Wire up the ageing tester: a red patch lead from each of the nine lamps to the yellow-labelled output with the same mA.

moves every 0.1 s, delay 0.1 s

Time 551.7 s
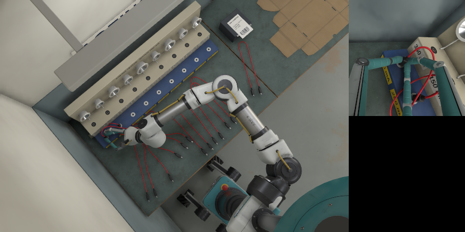C580 R418865293417554509505491599003t500483697i504502699m498502700e551793330

Rt500490500i501501500m496501499
Rt500488500
Rt500491500
Rt500499501
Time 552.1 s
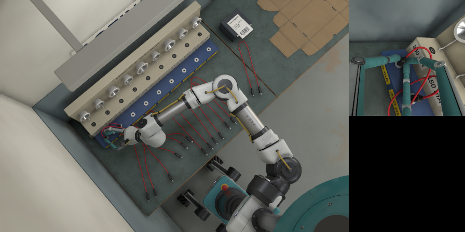C580 R418864294416554509505490599015t500472697i505503699m494503700e551793330

Rt500503502
hold
hold
Rt500500501
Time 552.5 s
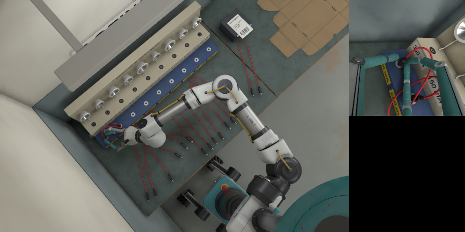C580 R418864293416554509505491599014t500473700i506504699m494503700e551793330

Rm501499500
hold
Rm502498500
hold
Rm502498499
R506494499499500498500
R516485499497500493500m501498498
R527474498495501486500
R535464495493502478500m500500499
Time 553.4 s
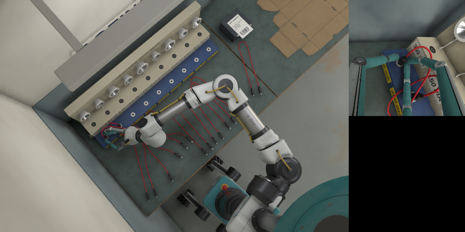C580 R421862293419558508505492600013t500473700i506504700m495502699e553788330

R537465485492506473500m500501501
R535473472491511470500
R532486458492516470500m500501501
R528497449493521471500
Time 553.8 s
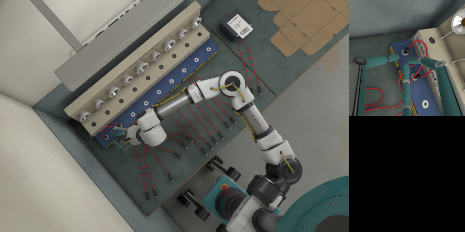C580 R434854288439579508512500599014t500473700i506504700m494502700e551773326

R525504445493524472500
R523508444492525473500e455494454
R523509445490525474500e458504457
R523510447489525475500e465511463
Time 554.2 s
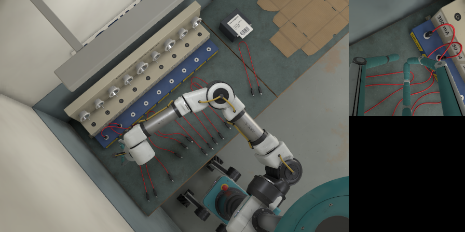C580 R444856271469594511538501593014t500473700i506504700m494503700e536770312

R523510448487525476500
R523511449486526477500
R523512449484526479500
R524512450482525480500
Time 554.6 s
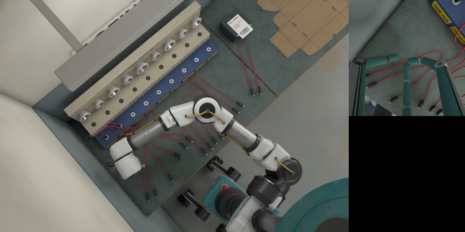C580 R453860254498600501563501578014t500473700i506504700m494503700e527776302

R525513451480525482500
R525515451479525483500
R526519453479525484500
R525523455479524486500
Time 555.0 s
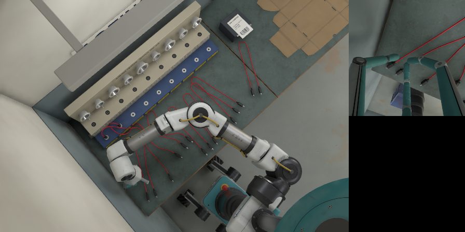C580 R462865236514596477583501556014t500473700i506504700m494503700e525788303

R523523460481521489500
R518520468484517492500
R513514477488511495500
R507508487493506498500e505514507
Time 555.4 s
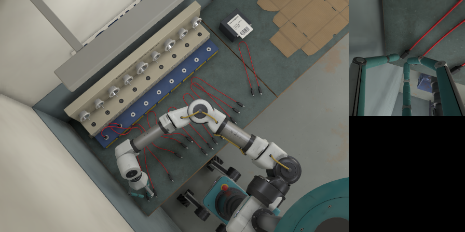C580 R469872222518587454593500536014t500473700i506504700m494503700e528801308

hold
hold
hold
hold
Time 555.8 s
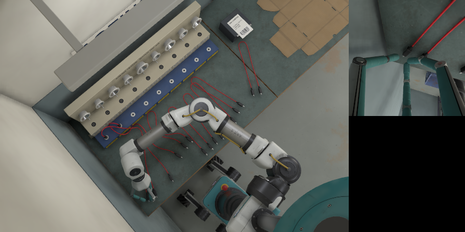C580 R470873219517585449595501532014t500473700i506504700m494503700e529802309

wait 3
R500500500
hold
hold
R499506503
R498512507501499499500
R497516508
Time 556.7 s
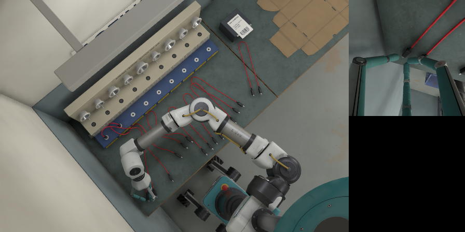C580 R469875221517585450595501533014t500473700i506504700m494503700e529803309

R498515505
hold
R500505500
Ri501499501
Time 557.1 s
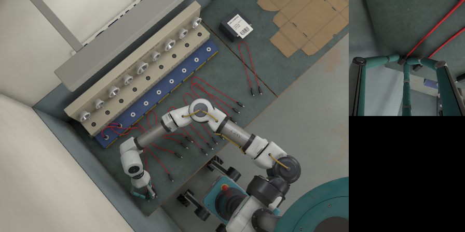C580 R469878223518585450594500533014t500473700i504503699m494503700e529805309

hold
Ri504499502
Ri506499503
Rt500505500i498498501m505498500
hold
Rt500505500i499498500
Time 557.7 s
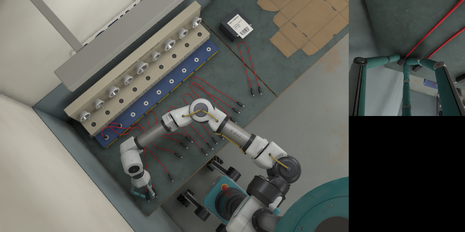C580 R469878223518585450594500533010t500477700i503503699m493502701e529805309

Rt500505500m505499498
Rt500506500
Rt500507497i491494496m514494494
R501496498502500501500t500521492i474483486m531484484
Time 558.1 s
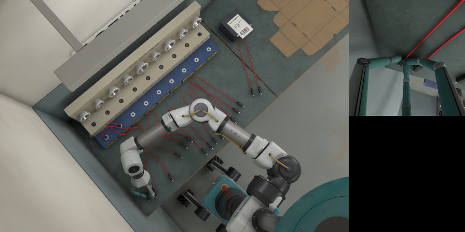C580 R469878223518585450594500533008t500480700i503503699m494502701e529805309

R501485498506499502500t500533485i460475473m545475471
R500476509511495504500t500536484i456474469m548473466
R498472528516489507500t500528489i464478477m540478475
R496474548519483509500t500523492i469480481m536480479
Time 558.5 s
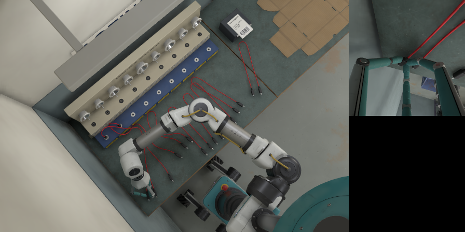C580 R469873226516590460593500538004t500483697i501503699m495502700e528797308

R495475563522479512500
R494475571523476514500
R495475575523475515500
R496476575521474517500t500527490i465478478m540478475
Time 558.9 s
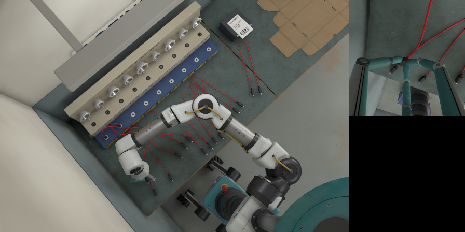C580 R467866250509599486580501560004t500483698i501503699m495502700e532782312

R497478575520474518500t500526490i466479479m539479476e534465526
R499480573519474520500t500527490i465478478m540478475e543469532
R501482571518475521500t500523491i469480481m536480478e549475535
R502486569516475523500e557483539
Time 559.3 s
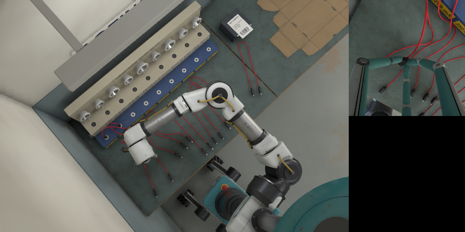C580 R465860277488599508559500581004t500483698i501503699m495502700e545771321

R503488567514474524500t500523492
R503490566512474525500
R504491565510474525500
R503493565508475526500
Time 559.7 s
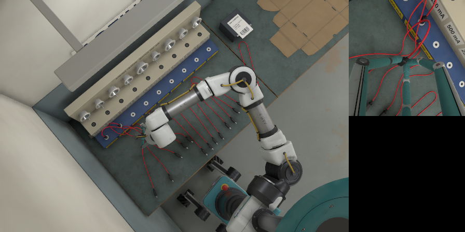C580 R464856299458590514533500594004t500482698i501502699m495501700e569770335

R502494565506475527500
R494499557505479528500
R479508543504485530500
R469514525503491528500t500525491i467479480m538479477e521539509
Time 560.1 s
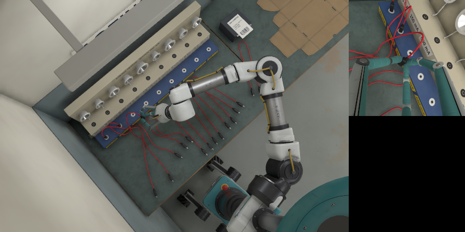C580 R461854319430571506509501600004t500482698i501502699m495501700e593783344

R466516510502496524500
R474512502502498517500t500529489i463477476m542477473
R485506498t500528489i464478477m541478474
Rt500523491i469480481m536481478
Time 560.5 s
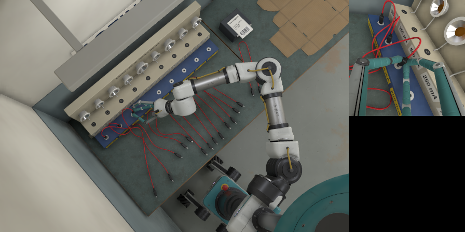C580 R451858322416554504505499600004t500482698i501502699m495501700e593793345

Rt500523492
hold
hold
hold
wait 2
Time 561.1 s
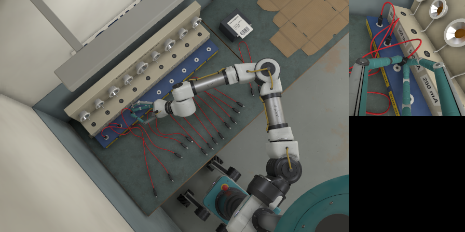C580 R451858322416553504505499600004t500482698i501502699m495501700e593793345

R500498498
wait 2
R500500498501500500500
R500501497503500500500
R500503497505500500500
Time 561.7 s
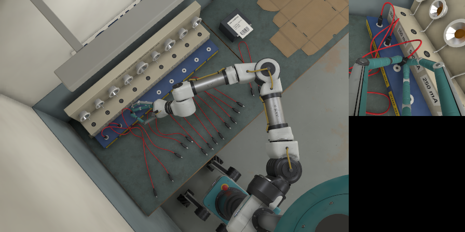C580 R450858322416553505505499600004t500482698i501502699m495501700e593793345

R500503497506500500500
R500503497506500500500
R500502497506500500500
R500502497506500500500
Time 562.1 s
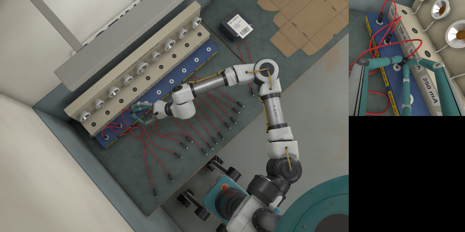C580 R450859321416553508505493600004t500482698i501502699m495501700e592795345

R500503497506500500500
R500503498
R500504498
R500504498
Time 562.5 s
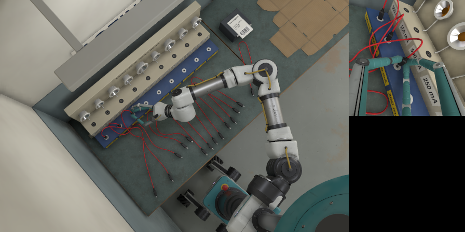C580 R450861321416553511505487599004t500482698i501502699m495501700e591796345

R500506498501501500500
R500507499
R500508499
R500510499t500525491i467479479m538479477
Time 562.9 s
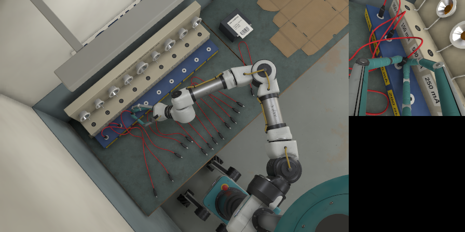C580 R450862321416552512505486599004t500482698i502502699m495502700e590798345

R500514500t500529489i463477476m542477473
R501516500t500532487i459475472m546475469
R501518500t500534486i457474470m547473467
R501518501500500499500
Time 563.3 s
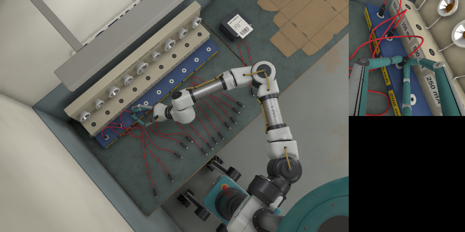C580 R450864321415551512505486599004t500483697i503503699m497502700e590800345

Rt500533486i456473469m546473467
R500504500
R500499499e499493500
R500494499e500491500
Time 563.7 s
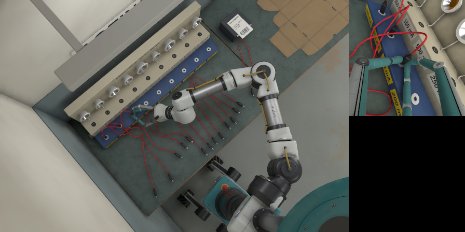C580 R450866321415552511505486599003t500484697i502503699m497502700e590801345

R500492499
R500491498
Rt500526490i464477477m540477475
Rt500524491i467479479m537479477
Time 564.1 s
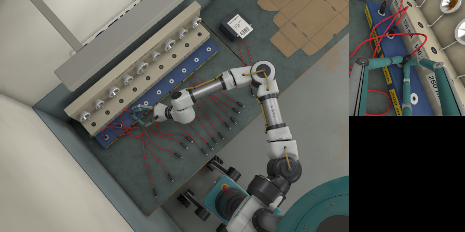C580 R450864321416552512505486599004t500483697i502503699m496502700e590798345

Rt500523492i469480481m535480478
hold
hold
R500490499
R501481497500500499500
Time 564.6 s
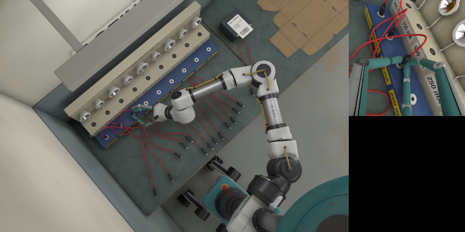C580 R450864321416552512505486599004t500483697i502503699m496502700e590798345

R505475491499503497500
R510476482497506493500
R517481468494511487500e482478495
R524485455492516482500e470474492
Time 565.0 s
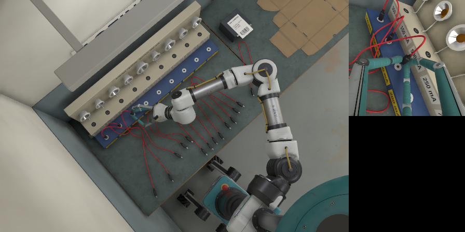C580 R452857318418556514509488599004t500483697i502503699m496502700e589792344

R530488445489519478500e461471488
R534490440487521476500t500527490i464477477m540478475
R532493440486521474500t500530488i460475474m544475471
R527498441485520472500t500534486i457473470m547473467
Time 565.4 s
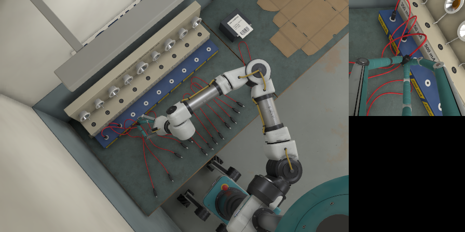C580 R462855302437575520527497596004t500483697i502503699m496502700e574783340

R519504445485518470500
R513509449485517469500
R509513451484515469500t500526490i464477477m540477474
R507515453483515470500t500523492i469480481m535480478
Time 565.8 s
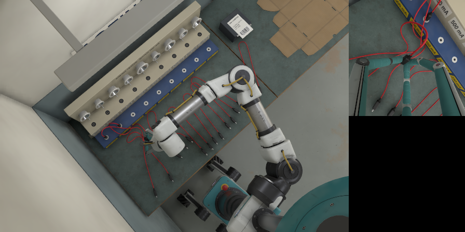C580 R471858284470594515547501588004t500483697i501503699m496502700e556782331

R507516454482514471500t500523492
R507517455481514471500t500525491i467479479m538479477
R507518456480514472500t500524492i468480481m536480478
R508519457479514474500t500525491i466479479m538479477
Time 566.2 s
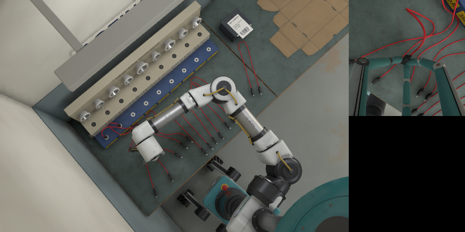C580 R475864268504600496561501579004t500483697i502503699m496502700e542790323

R508519459479514476500t500523492i469480481m536480478
R508518462479513478500
R507517469482511482500
R506516476486508487500
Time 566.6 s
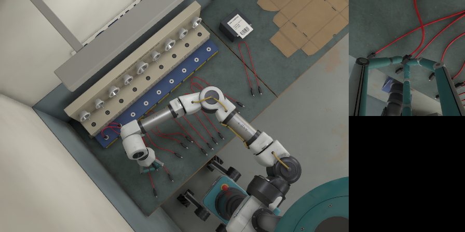C580 R479870253527591470573501569004t500483697i502503699m496502700e536804317

R504515484491505492500
R502516490495503496500
R501516495
R501515498
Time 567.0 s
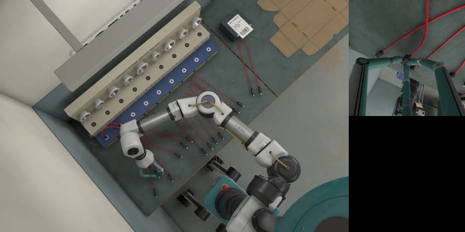C580 R480875247534585459577501564004t500483697i502503699m496502700e536811316

R500510499
hold
hold
hold
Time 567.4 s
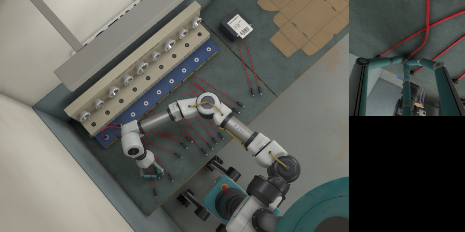C580 R480878247534585458577501564004t500483697i502503699m496502700e536812316

hold
Rt500492500i504500501m499501499
Rt500488500
Rt500486500
Rt500494500
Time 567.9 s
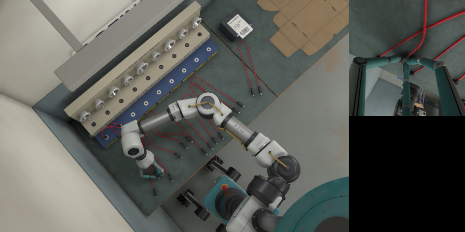C580 R480878247533585458577501564013t500473697i505502699m494502700e536812316

Rt500503501
Rt500507501i501502500
Rt500506501
Rt500503500i501503500
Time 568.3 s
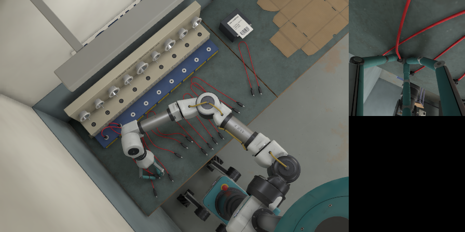C580 R480878247533585458577501564013t500474698i506503699m494503700e536812316

hold
hold
R500499498503498502500i500500501
R500498498506496504500i500499502e495486498
